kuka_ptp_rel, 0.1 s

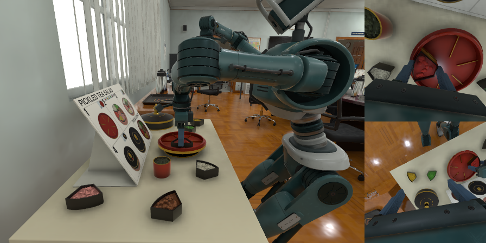R joints 136 49 -106 111 -56 98 -119, 365 -201 330, 0 0 -100, 0 100 0, 110. L joints 97 32 -108 108 -89 74 -93, 415 104 70, 0 0 -100, 22 -98 0, 57. Torso joints 337. Base. Camera 267 783 359, 20 -94 -29, -98 -21 1

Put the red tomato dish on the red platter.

L: PTP_REL {A1 -0.02, A2 0.05, A3 0.01, A4 0.02, A5 0.01, A6 -0.03, A7 0.03}
L: GRIP(67.3)
